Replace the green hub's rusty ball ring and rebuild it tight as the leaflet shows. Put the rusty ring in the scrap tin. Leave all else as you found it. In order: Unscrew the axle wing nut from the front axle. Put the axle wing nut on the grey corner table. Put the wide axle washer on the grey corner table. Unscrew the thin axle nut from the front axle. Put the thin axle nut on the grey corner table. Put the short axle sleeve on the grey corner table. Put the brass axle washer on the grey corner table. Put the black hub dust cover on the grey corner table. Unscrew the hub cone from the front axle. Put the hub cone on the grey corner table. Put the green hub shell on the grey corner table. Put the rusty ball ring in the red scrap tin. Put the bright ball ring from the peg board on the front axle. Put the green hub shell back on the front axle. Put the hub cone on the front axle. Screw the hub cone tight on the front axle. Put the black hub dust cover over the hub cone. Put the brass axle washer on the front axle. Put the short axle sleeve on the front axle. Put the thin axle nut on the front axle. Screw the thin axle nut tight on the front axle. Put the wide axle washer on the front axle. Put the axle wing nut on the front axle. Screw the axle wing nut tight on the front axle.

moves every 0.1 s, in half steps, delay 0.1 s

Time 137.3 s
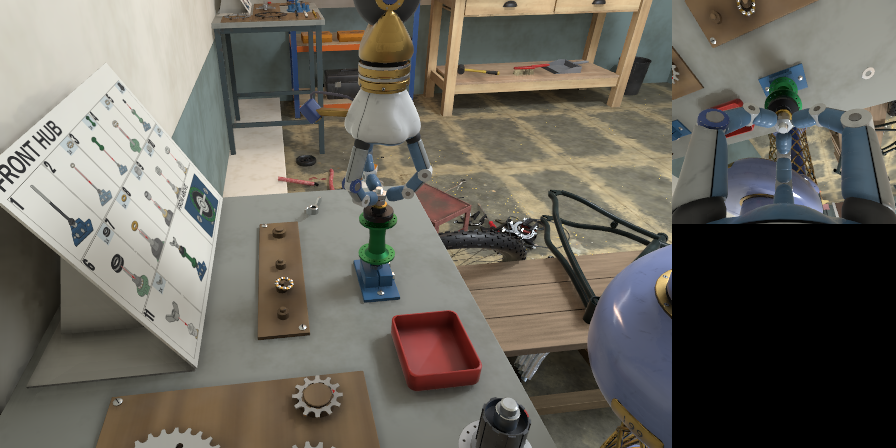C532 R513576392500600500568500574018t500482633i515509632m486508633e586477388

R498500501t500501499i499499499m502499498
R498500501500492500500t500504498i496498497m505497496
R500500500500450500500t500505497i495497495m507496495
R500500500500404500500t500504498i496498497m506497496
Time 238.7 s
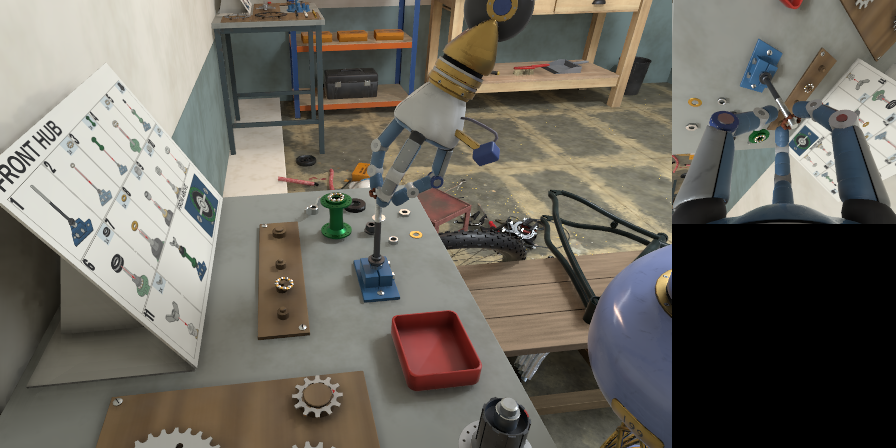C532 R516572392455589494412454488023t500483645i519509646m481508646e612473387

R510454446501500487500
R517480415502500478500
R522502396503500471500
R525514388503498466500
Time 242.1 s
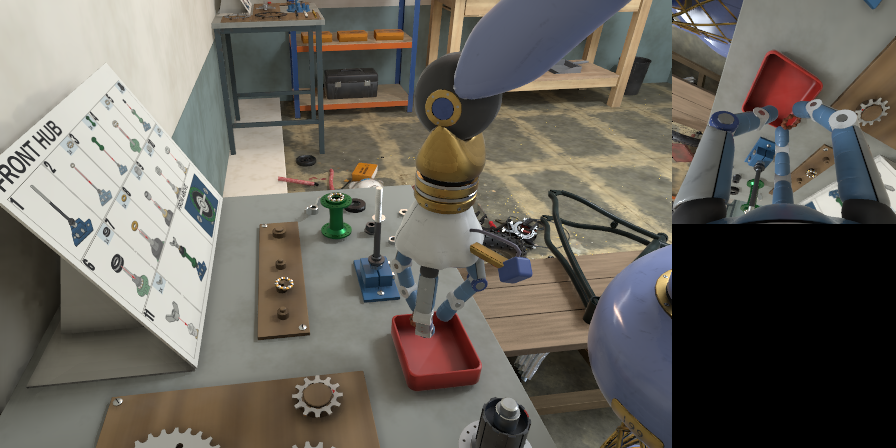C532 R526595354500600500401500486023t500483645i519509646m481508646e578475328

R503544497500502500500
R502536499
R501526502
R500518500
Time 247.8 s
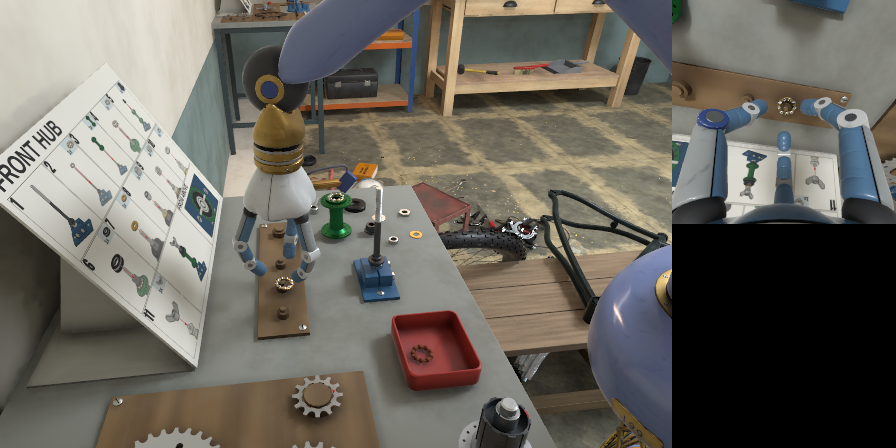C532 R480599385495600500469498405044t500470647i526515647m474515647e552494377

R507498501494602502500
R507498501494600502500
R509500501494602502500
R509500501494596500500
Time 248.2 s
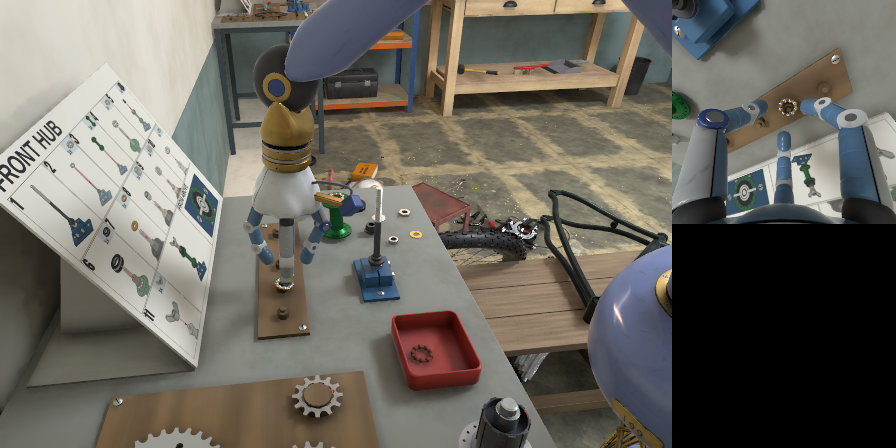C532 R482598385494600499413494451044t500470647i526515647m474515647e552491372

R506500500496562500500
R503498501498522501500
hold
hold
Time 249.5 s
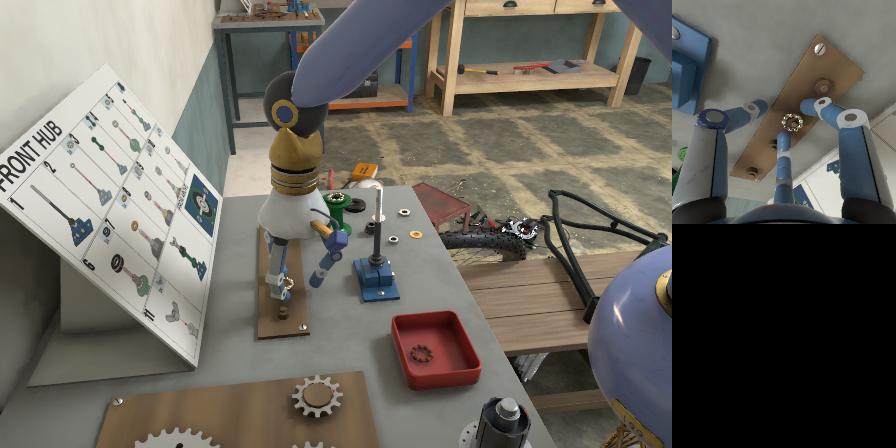C532 R484606384493600499401493486044t500470647i526515647m474515647e550493368

Rt500506500
Rt500506500i495497500m505498500
Ri495497500m505498500
Rm504498500
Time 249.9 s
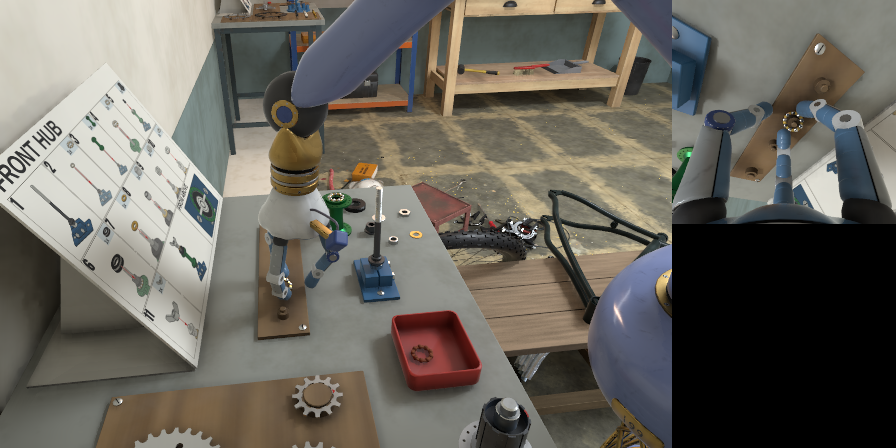C532 R483606384493600499401493486032t500477647i521512647m478512647e550493369

Rt500503498i496498498m504498498
Rt500501500i499500500m503498500
Rm503499500
hold
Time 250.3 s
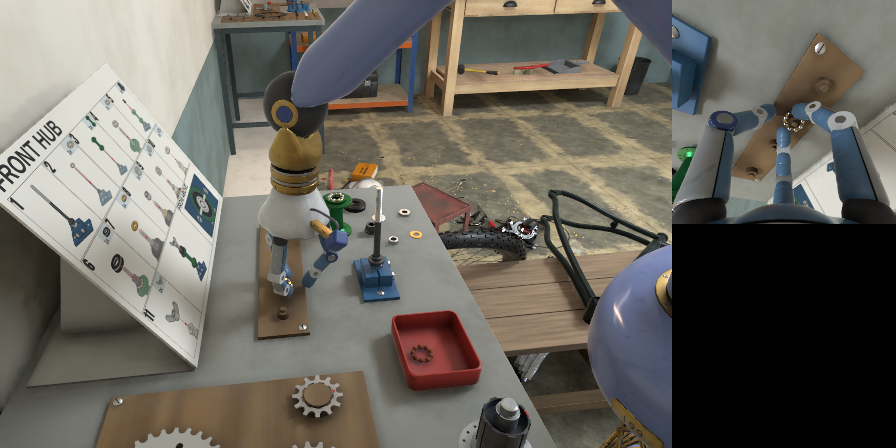C532 R483606384493600499401493486024t500481646i517510646m481510646e550493369

hold
hold
R500500500t500495500i504502500m498503500
Rt500490499i508505499m493506499
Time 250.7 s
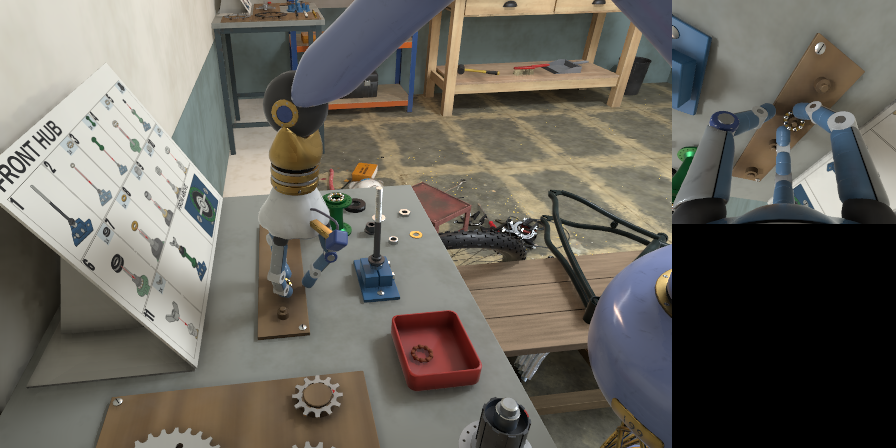C532 R483606384493600499401493486025t500480647i518510647m482510647e550493369

Rt500491500i508504500m492507499
Rm493504500
Rt500498500m497501500
hold
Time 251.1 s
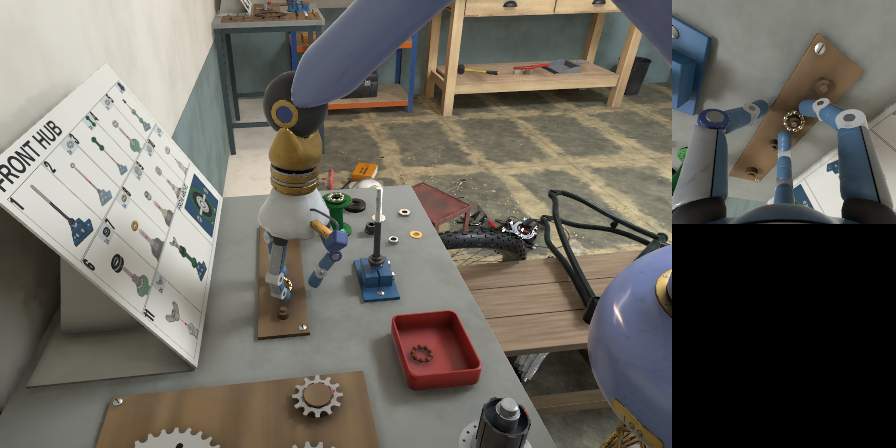C532 R483606384493600499401493486043t500471647i525514647m475516646e550493369

hold
hold
R500484500
R500472500
R500468500
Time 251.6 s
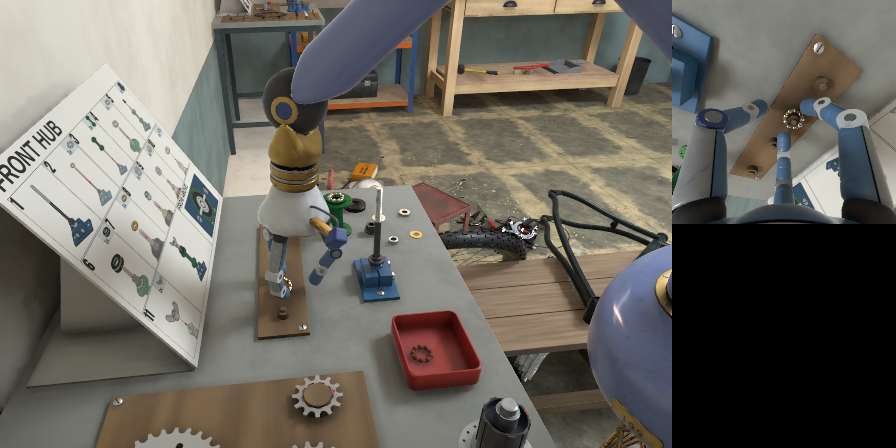C532 R483604384493600499401493486044t500470647i526515647m474515646e550492368

R500476500
R500482500
R500488500
hold
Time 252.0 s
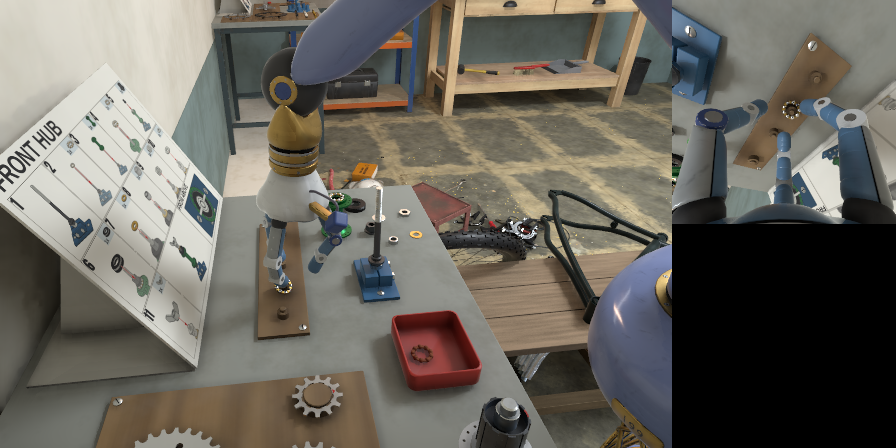C532 R483599384493600499401493486044t500470647i526515647m474515646e552490368

hold
hold
R498500501502462499500
R494500500506426498500
R492500501506408498500
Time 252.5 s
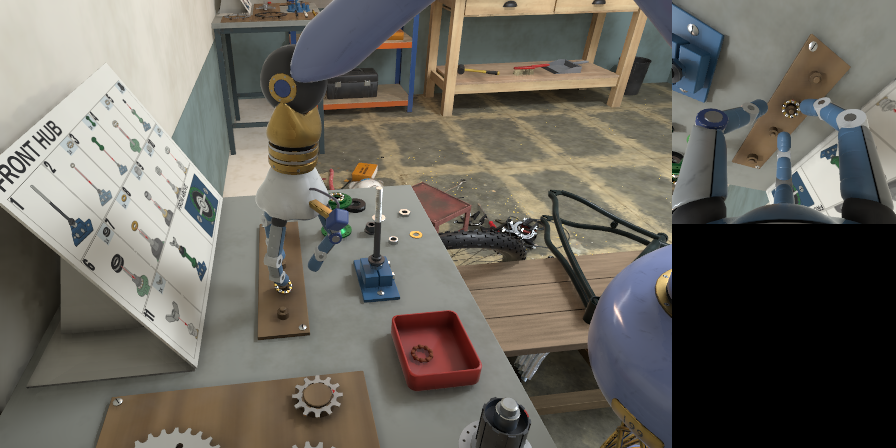C532 R483599384493600499403493477044t500470647i526515647m474515646e553490368

R492500501506406498500
R492500501506406498500
R492500501506408498500
R494500500505406496500
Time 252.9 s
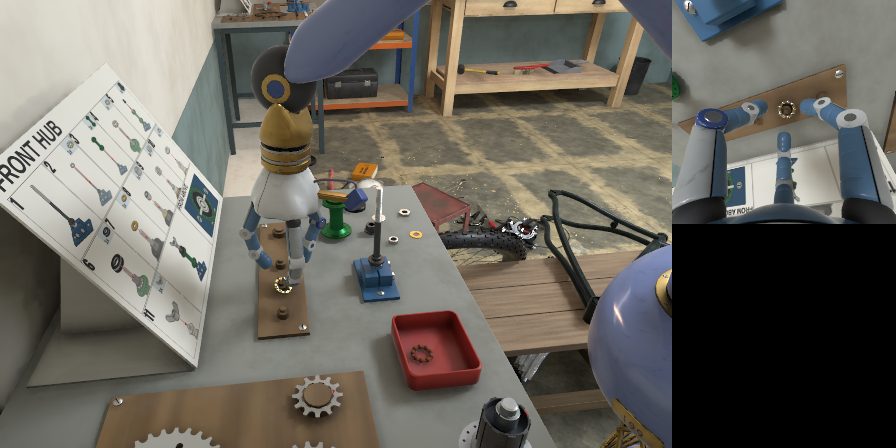C532 R482599385495600499438496422044t500470647i526515647m474515646e552492374

R494500500503406497500
R494500500503406497500
R494500500501406497500
R493500499501408497500
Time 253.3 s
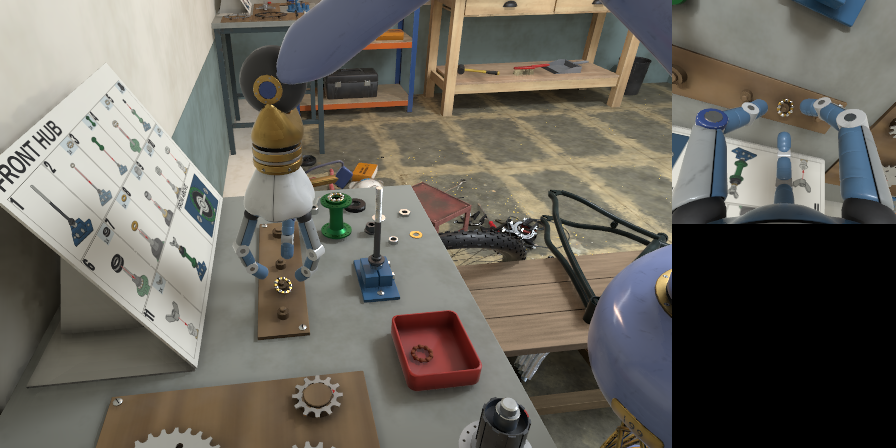C532 R480599385498600500501500400044t500470647i526515647m474515646e552495379

R492500501501408497500
R492500501501408497500
R492500501501414497500
R496500500502446499500
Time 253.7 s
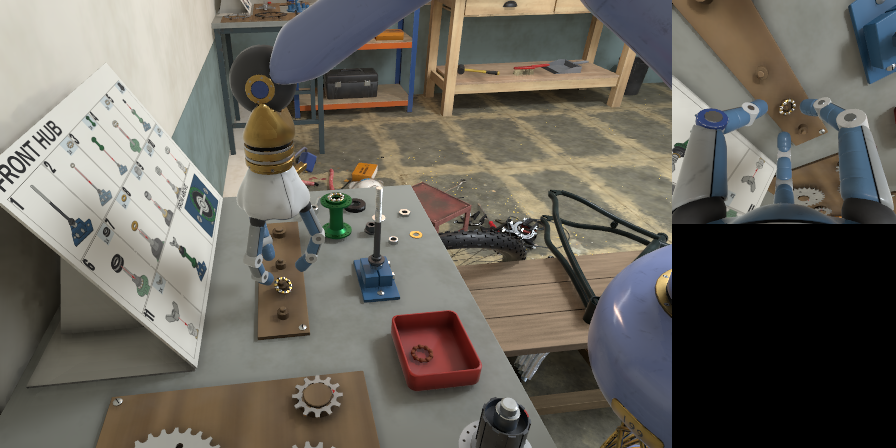C532 R479599385500600500563500422044t500470647i526515647m474515646e551498383

R499500498500478500500
hold
hold
R500520504500506500500
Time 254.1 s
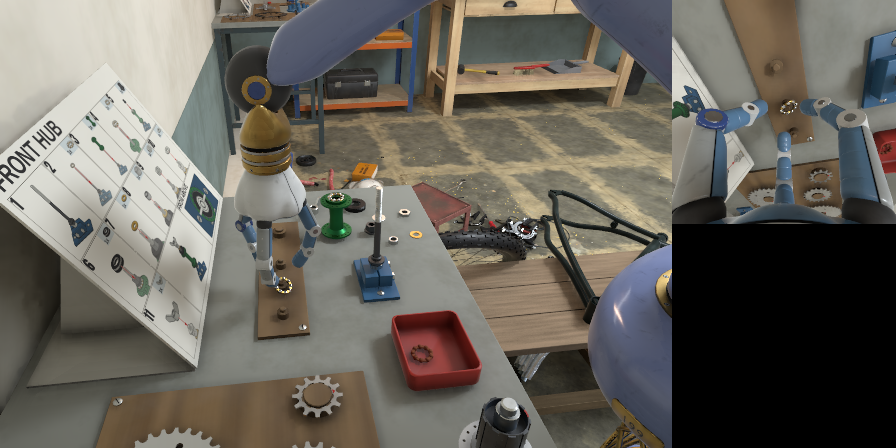C532 R478599385500600500580500440044t500470647i526515647m474515646e551499385

R500538506500512500500
R500538504500510500500
R500524500
R500510500
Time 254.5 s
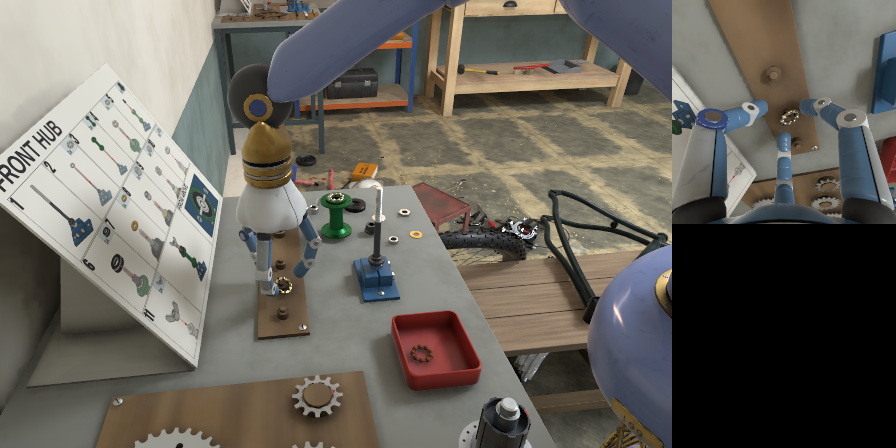C532 R478604386500600500576500435044t500470647i526515647m474515646e549502386

R500504500
hold
Rt500503500i497499500m502499500
Rt500508500i495497500m507496500
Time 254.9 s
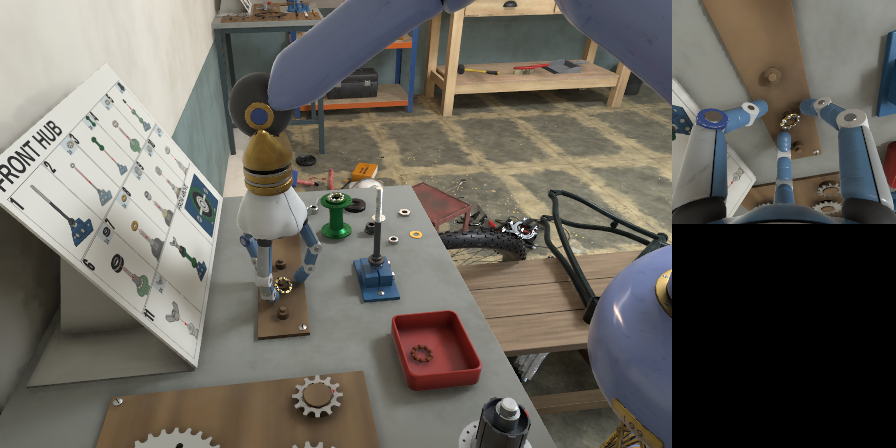C532 R478606386500600500576500435044t500470647i526515647m474515646e549503386

Rt500505500m509495500
Rt500505500i495497500m504498500
Rt500504500i495497500m504498500
Rt500503499i496498498m503498498
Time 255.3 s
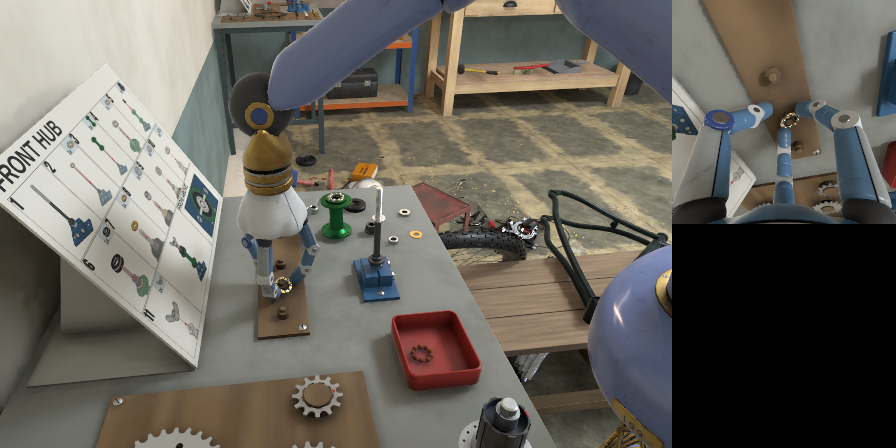C532 R478606386500600500576500435031t500477647i521512647m480512647e549503386

Rt500504498i494497497m506496497
hold
Rt500504499i493497497m508496497
hold
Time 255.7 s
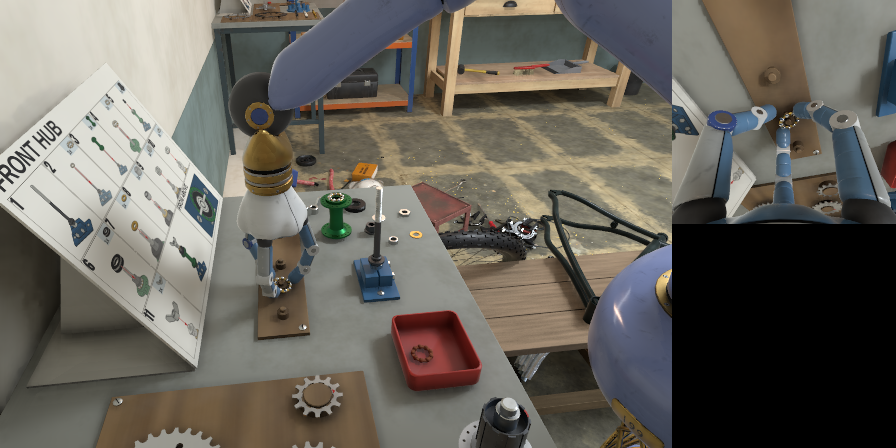C532 R478606386500600500576500435025t500481645i519510646m481510646e549503386

hold
hold
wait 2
R500494500
R502488499
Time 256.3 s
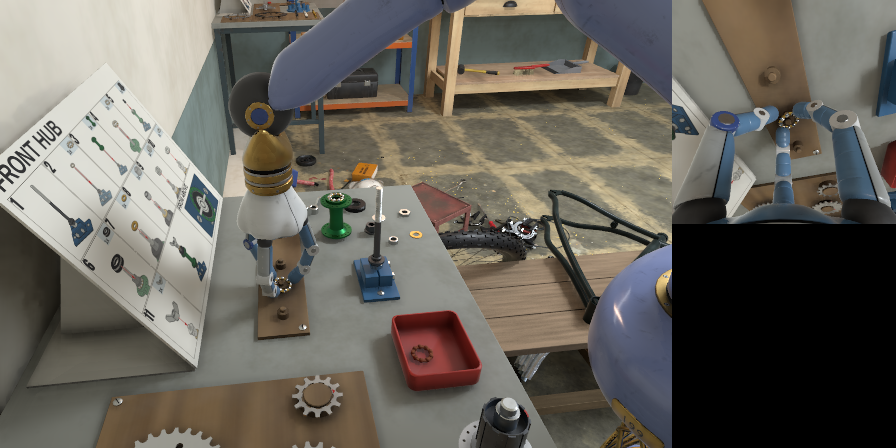C532 R478606386500600500576500435023t500484645i519510646m481509646e549503386

R502482499m507498498
R500476500t500499500i495498499m504500499
R500460500t500501500i494498498m504500499
R502442499500506500500m505500499
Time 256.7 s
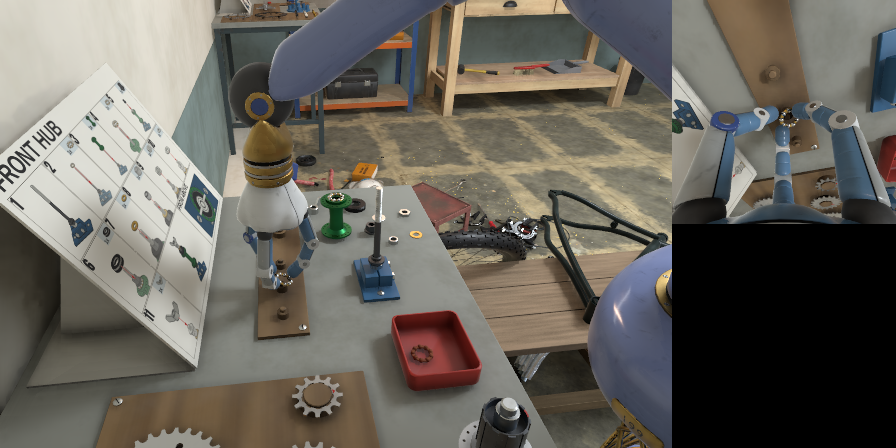C532 R478602386500600500576500435020t500484645i518509646m484507645e550501385

R502416499499534507500t500501500
R502402499496564512500
R503398501492584516500
R504408500488592518500
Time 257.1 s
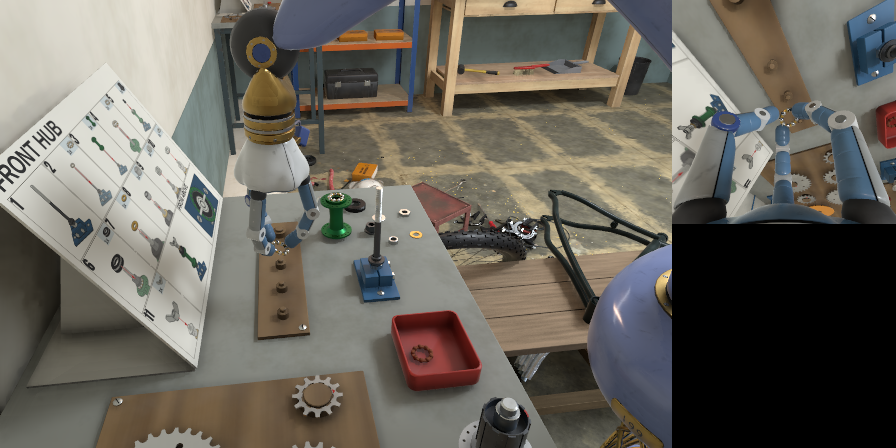C532 R478586385495600500559503419019t500485645i518509646m484507645e556492382

R514416503485594517500
R526424505483596516500
R544440508478594515500
R558454511475592517500
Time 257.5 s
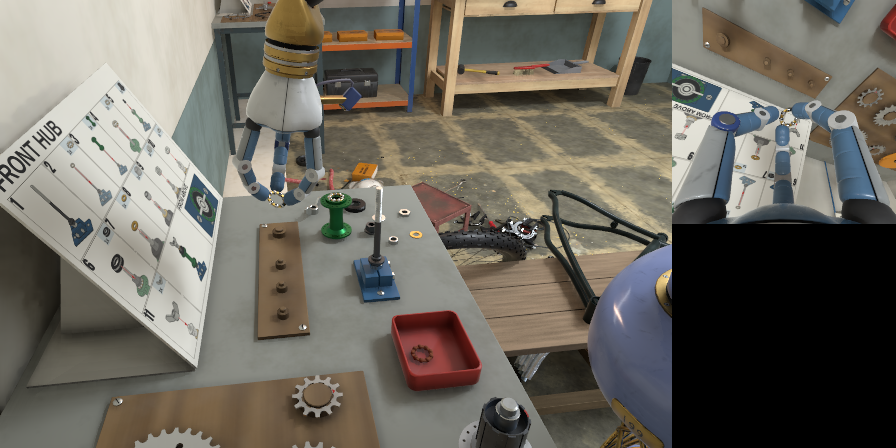C532 R481568386481598498495497400019t500485645i518509646m484507645e569480376

R573470513472592516500
R579484513469592515500
R586492514464592513500
R589496516462586513500
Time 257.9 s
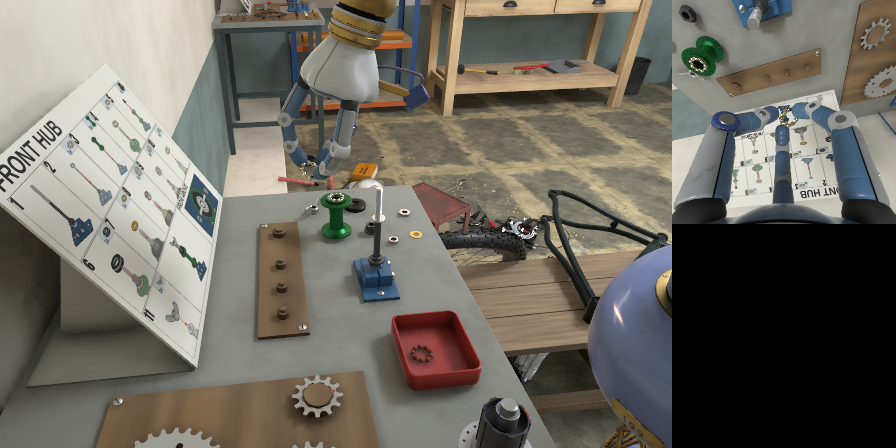C532 R494562388467594496436475427019t500485645i518509646m484507645e586470368

R593506516464578513500
R589518516467566509500
R558528509480538504500
R526534505
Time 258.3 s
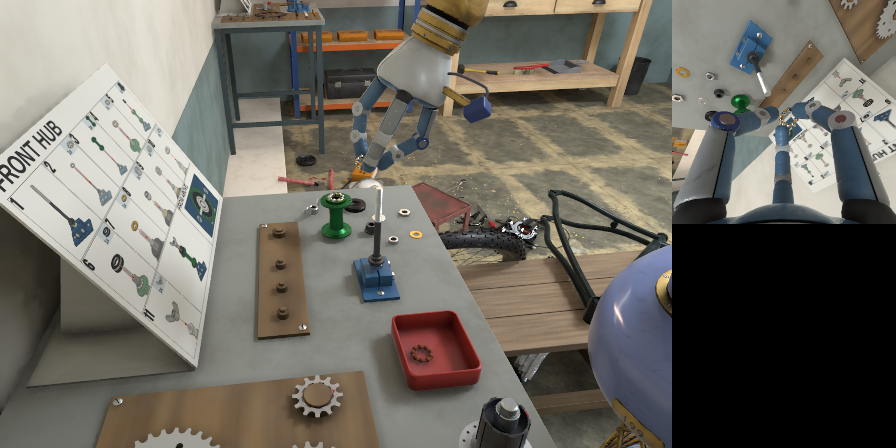C532 R513563392456590494412456481019t500485645i518509646m484507645e601466359

R505528502499502498500
R500516500
R499506498
R500502500500498500500
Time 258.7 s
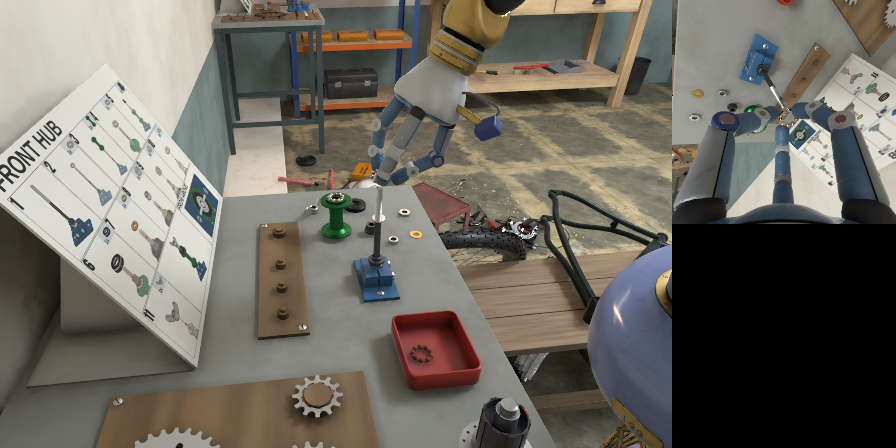C532 R516568392455589494412455488019t500485645i518509646m484507645e600466360

R500500500
hold
hold
hold
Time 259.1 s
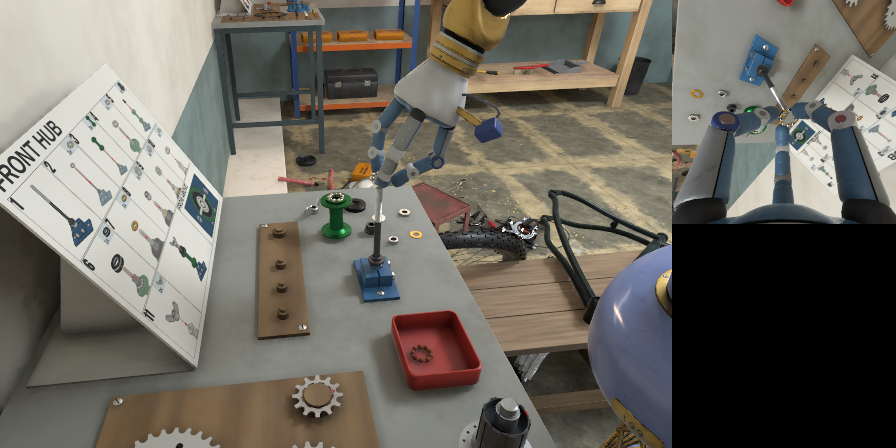C532 R516568392455589494412455487019t500485645i518509646m484507645e600466360

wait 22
R499516503
R499532503
R499538503
R500538500
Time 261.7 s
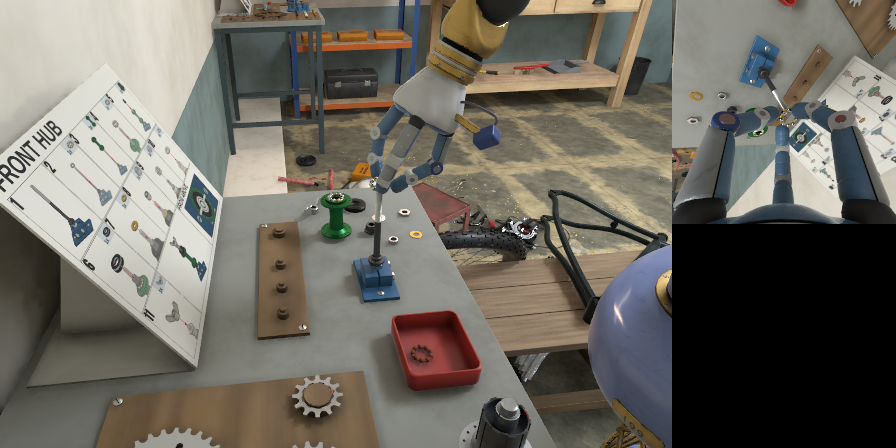C532 R515572392455589494412455487019t500485645i518509646m484507645e598466362

R500542500
R501550502
R501554502
R503554501e480514545
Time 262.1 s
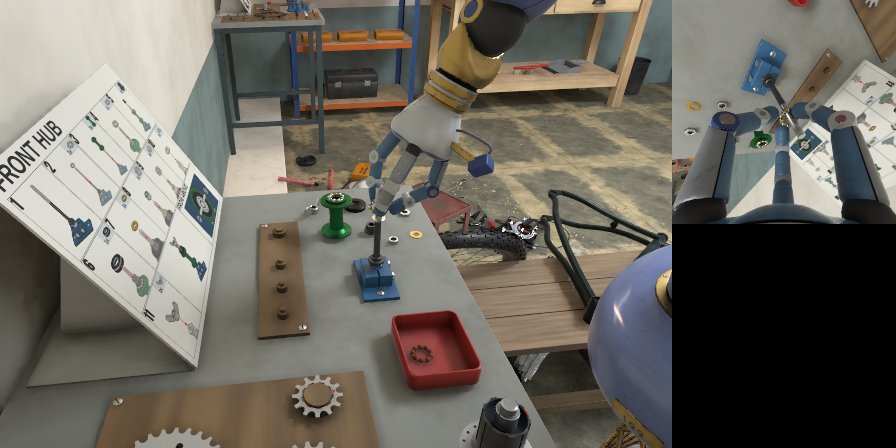C532 R515581393455589493412455487019t500485645i518509646m484507645e594468367

R501554502
R501550502
R502542499
R503534501
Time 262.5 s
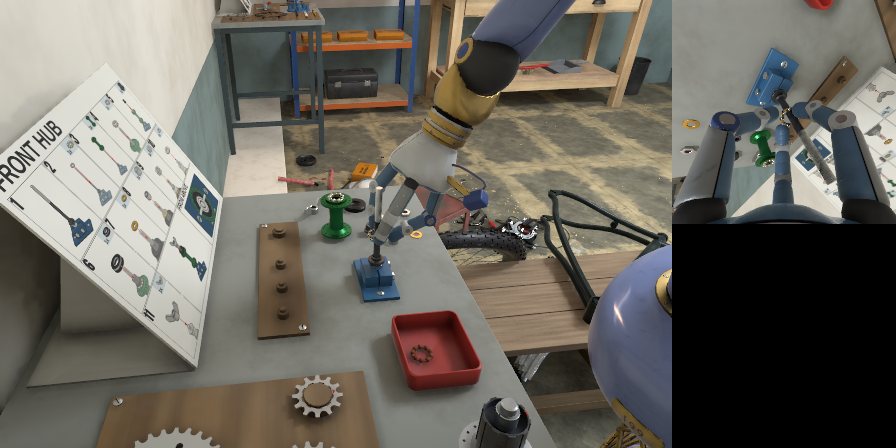C532 R515592393455589493412455487019t500485645i518509646m485506645e589471377

R501524502
R500518500
R500516500
R501514502
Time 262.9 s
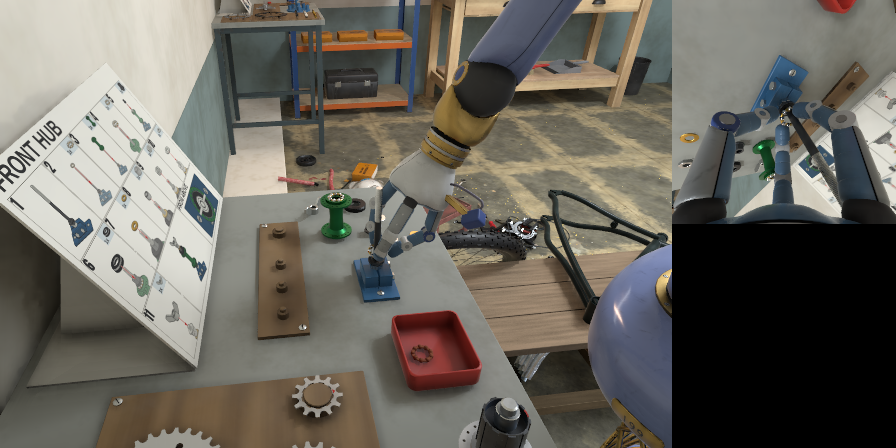C532 R515597393455589493412454488019t500485645i518510646m485506645e587474383

R501516502t500497501i496497499m501501500
Rt500493502i501499501m497504501
R499512503t500490502i504501501m492505502
R500510504t500494501i503500501m494504501
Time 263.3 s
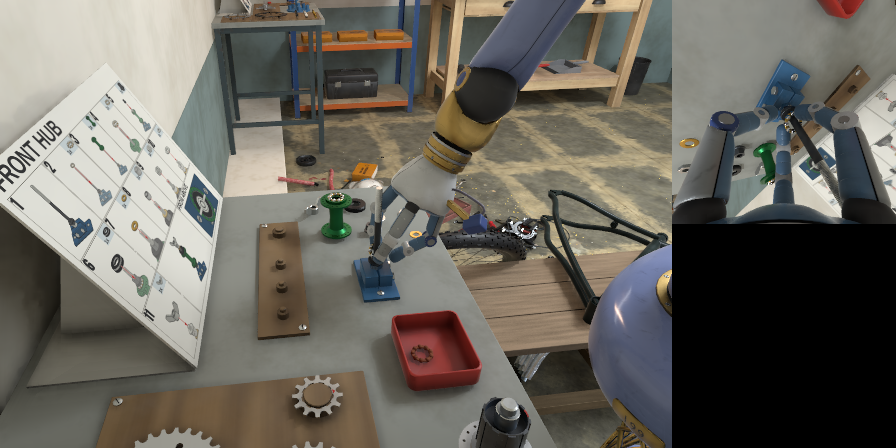C532 R516599392454589493412454488022t500482645i518512645m485508645e588475386

Rt500492501i506501501m492505501
Rt500494500i505503500m494504500
R501500497t500495500i505503500
Ri502501500
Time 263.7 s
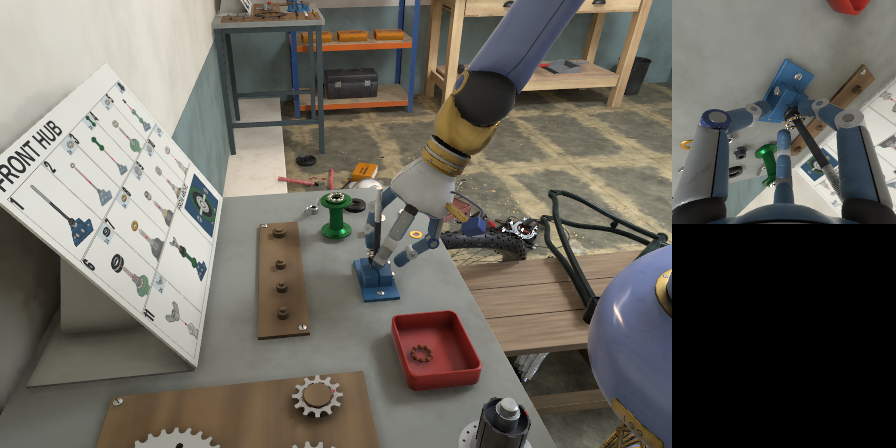C532 R516600393455589493412454488040t500472647i525514647m476514646e587476387

R500500500
Ri499500500
hold
hold
R506480500
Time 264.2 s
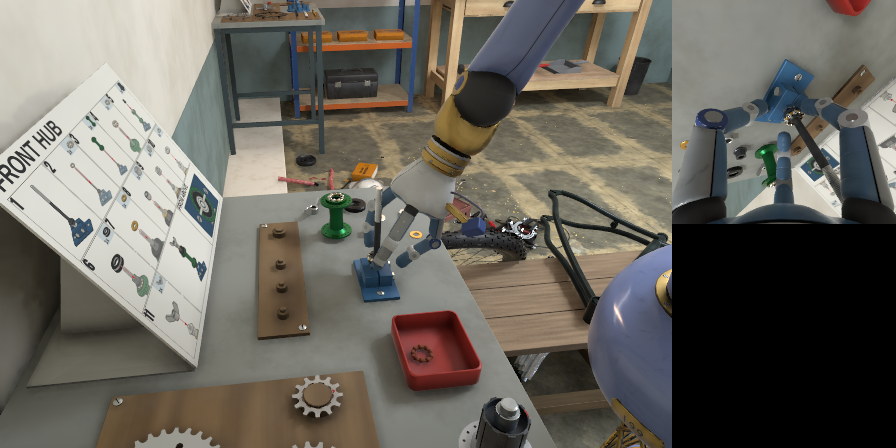C532 R516600393455589494412454488045t500470647i527515647m474515646e587476387

R513458501
R525434503
R535418505
R544398506500498500500
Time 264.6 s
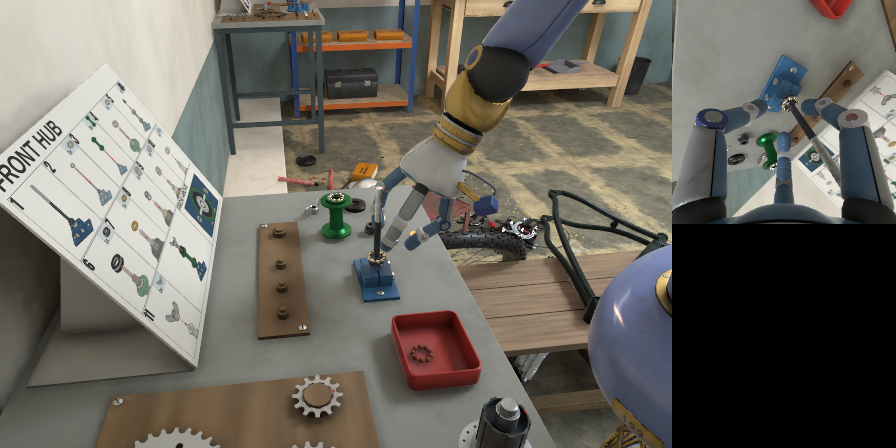C532 R520591394455589494412454487045t500470647i526516647m474515646e591471378

R545390510504492498500
R521406526517462495500
R491430542532430489500t500497500i502501500m497501500
R465464551540412486500t500492500i507504500m493504500
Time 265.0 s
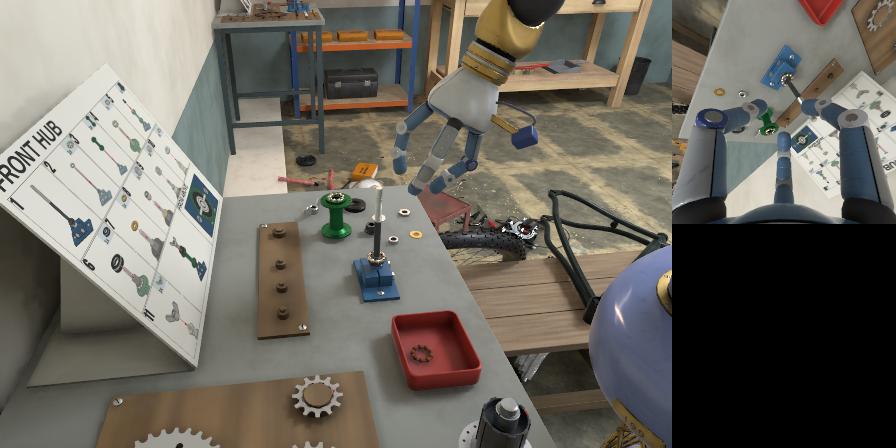C532 R526570397457590494415458468045t500470647i526516647m474515646e603465359

R451486550540408486500t500490500i509505500m491505500
R447496545537406485500
R448498543533408486500
R450498542530406488500
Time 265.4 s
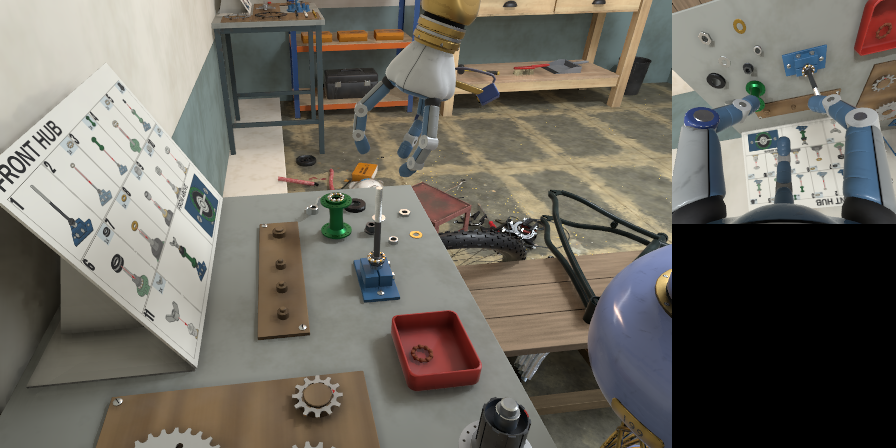C532 R517567407471596495453481414064t500460647i535520647m465520646e596468368

R452498541527404487500
R452498541524404486500
R450500542522404485500e454540562
R450510542518402486500e450548564
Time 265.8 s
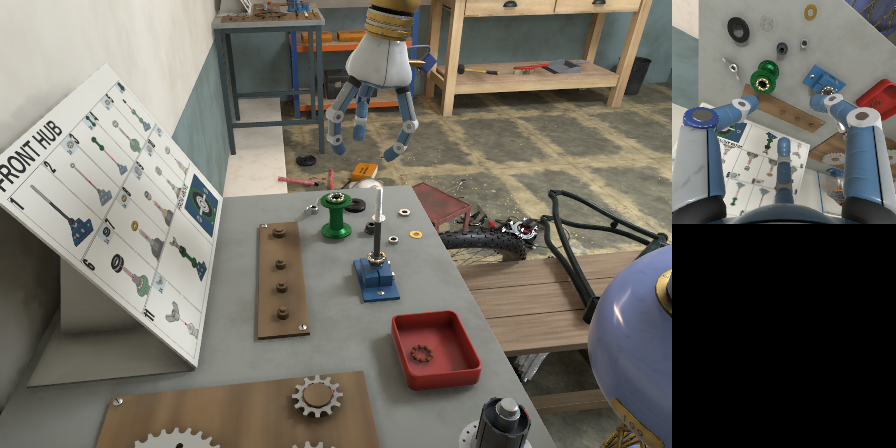C532 R507567416483599497519500402066t500459647i536521647m465520646e586474380

R454524541514402486500
R465546530511404485500
R477566518509408485500
R490570508506434489500e472542537
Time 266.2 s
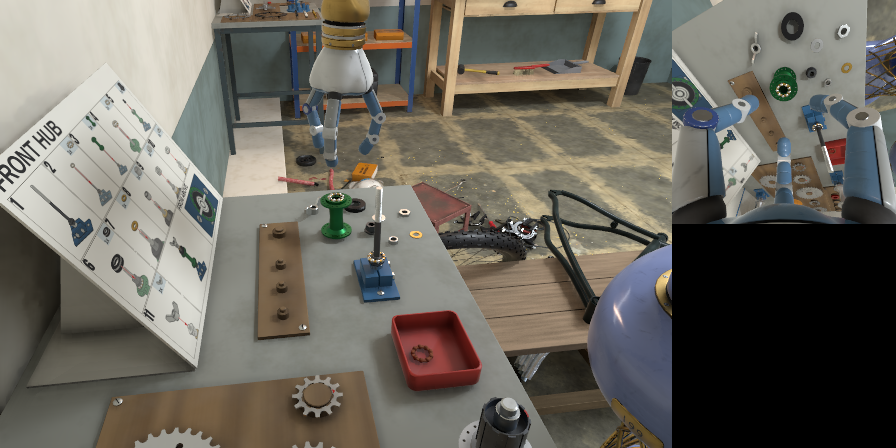C532 R499573423496600499578502438066t500459647i536521647m465520646e574485393

R496562502502464495500e488532533
R499540498502486499500e499520524
R499522498e504512516
hold
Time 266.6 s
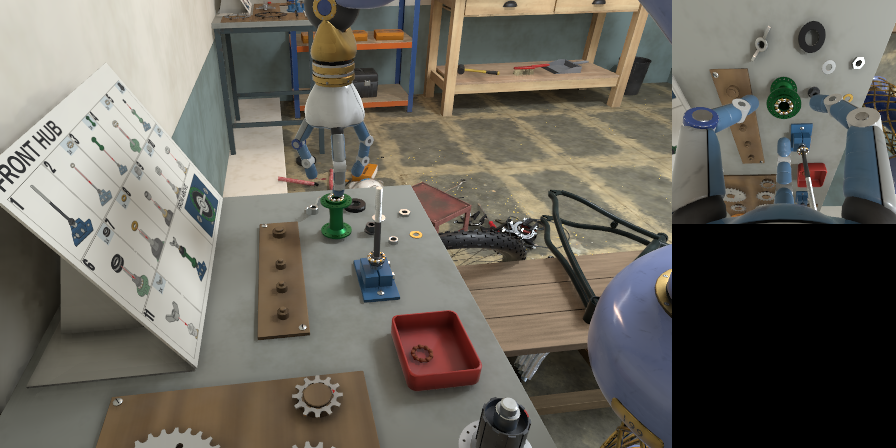C532 R498584424500600500591500459066t500459647i536521647m465520646e570492400

hold
hold
hold
R501528497e501514517
R503554497t500503500i497498500m502499500e497524525
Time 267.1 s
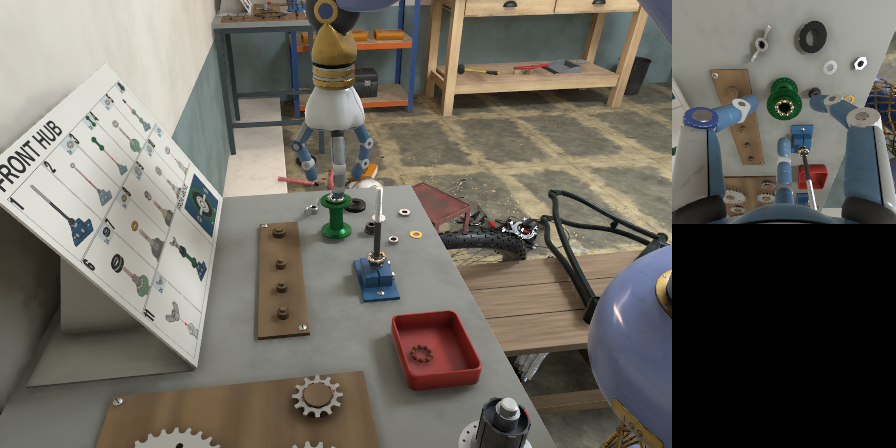C532 R498585424500600500591500459066t500459647i536521647m465520646e571493400

R502568499t500509500i493496500m507496500
R500560500t500512500i489494500m510494500
R499546498t500502500i498499500m501499500
R500530500t500505499i493496498m506497499
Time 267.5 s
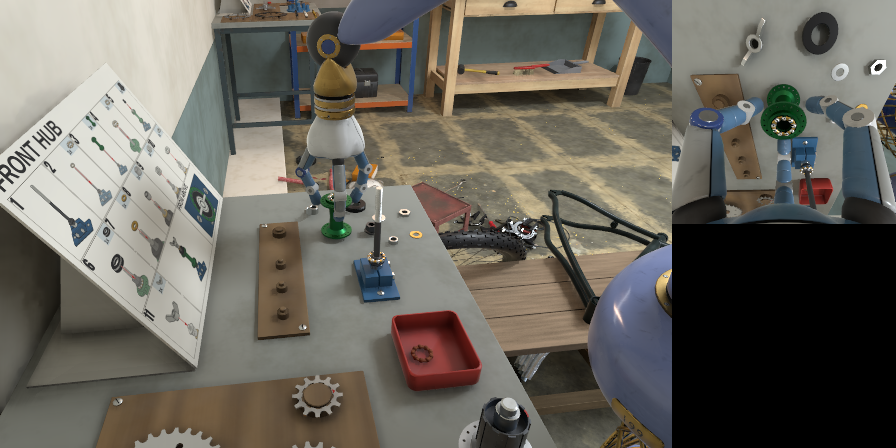C532 R499597423500600500591500459052t500467647i530517647m470517646e569498405

R502512499500500500500t500503500i498498500m502499500
Ri496498500m504498500
Rt500501500i499500500m501500500
Rt500505498i494497498m506496498
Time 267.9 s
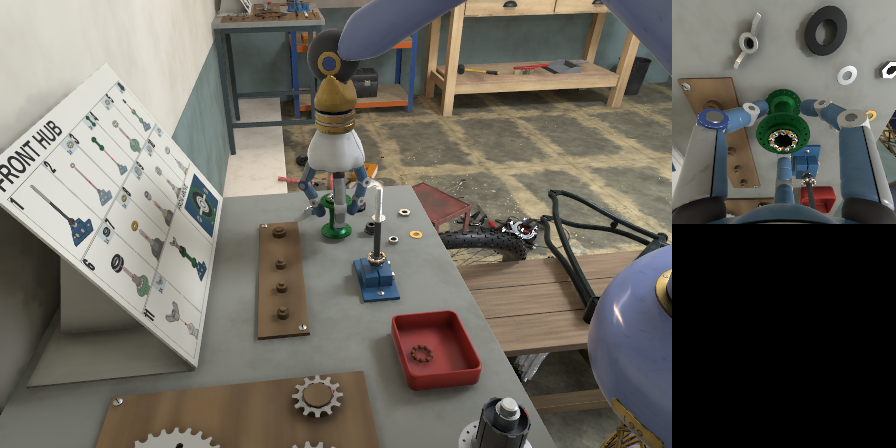C532 R499601423500600500591500459042t500472647i525515646m474515646e568500406

Rt500502500i498499500m501499500
Rt500504501i497498501m503498501
Ri498499501m502499501
Rt500504500i497498500m503498500
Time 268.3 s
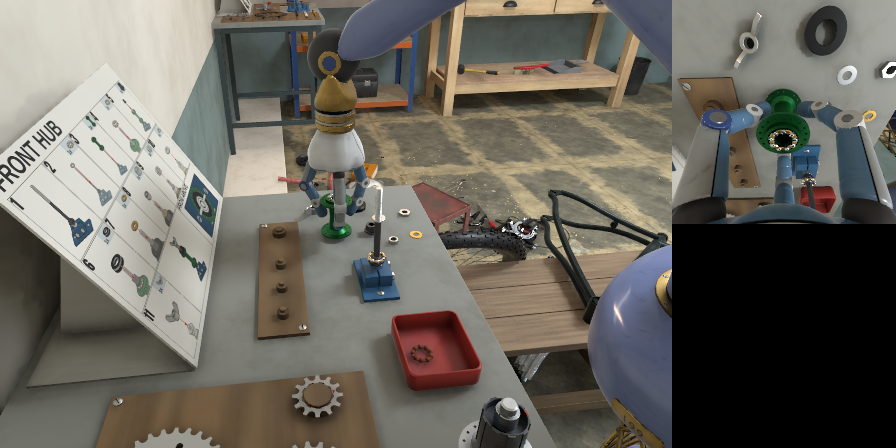C532 R499601423500600500591500459036t500475647i522513646m477513646e568500405

Rt500506500i496497500m504498500
Rt500506500i496497500m504498500
Rt500505500i496498500m504498500
R500500500t500506500i496498500m504498500
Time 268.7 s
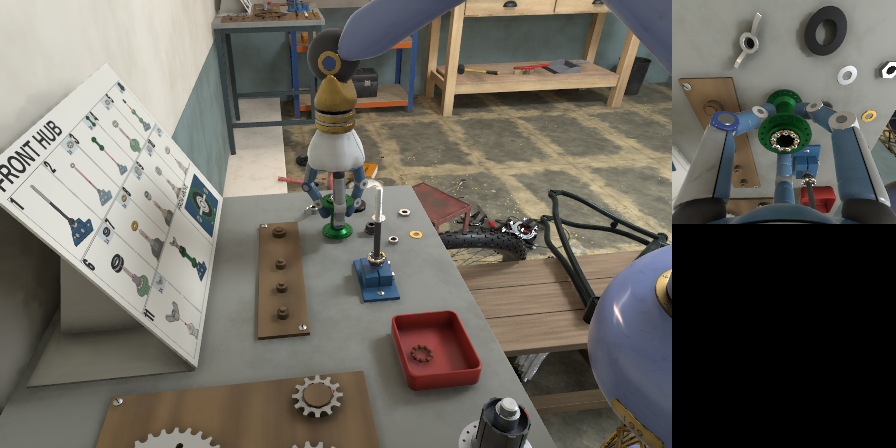C532 R499601423500600500591500459025t500481647i518510647m481511646e568500405

Rt500501500i496498500m504498500
Ri500499500m504498500
Rt500505498i496497498m504498498
Rt500510496i491494495m508495496
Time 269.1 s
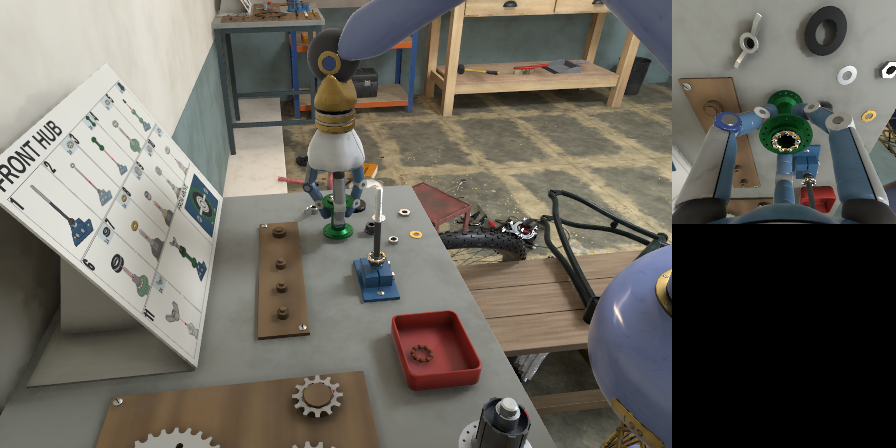C532 R499601423500600500591500459021t500482647i517510647m483510647e568500405

Ri489494495m509495495
hold
hold
R500490500i490494495
R500480500
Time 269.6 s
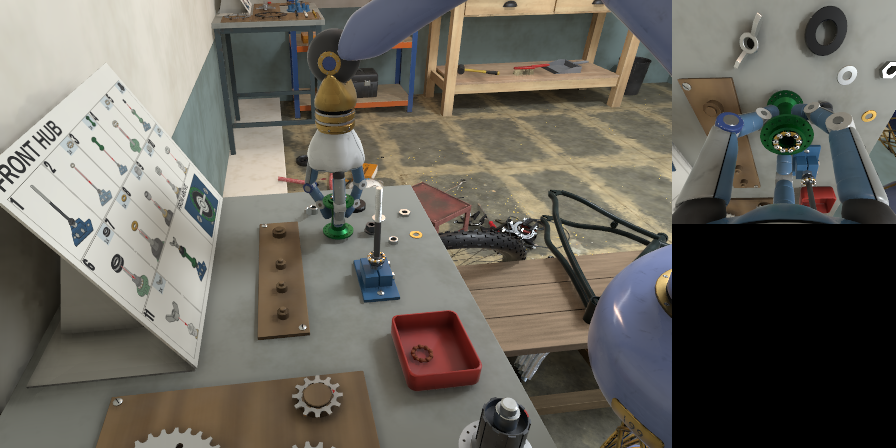C532 R499601423500600500591500459019t500485647i516509647m484510646e568500405

R500470500
R500460500
R500440500
R500416500t500509495i488493493m511493494
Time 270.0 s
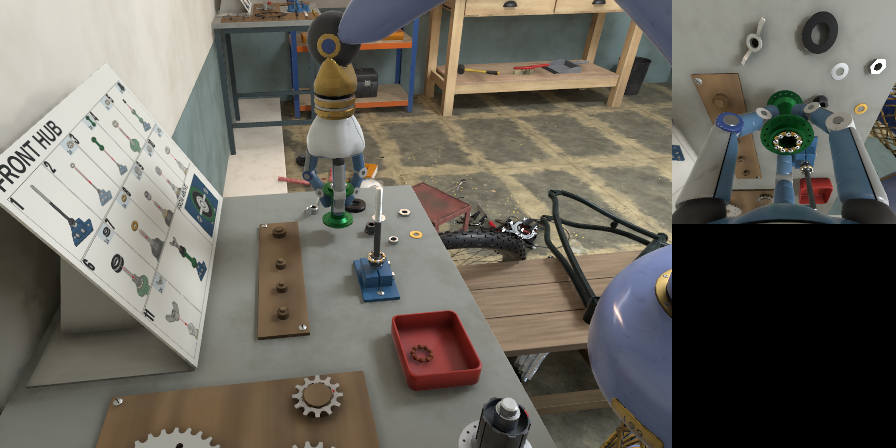C532 R499594423500600500591500459019t500485647i516509647m484510646e569497404

R500394500t500511495i486492493m512493494
R499380498i486491492m513492493
R504376490m513493493
R511384474
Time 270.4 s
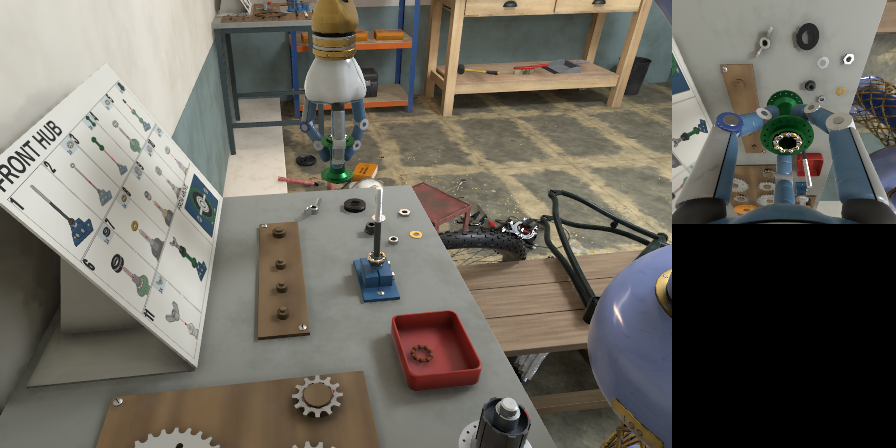C532 R499572423500600500591501459018t500485646i515509646m484509646e574490400

R526406442
R538436413
R548464396
R548482391
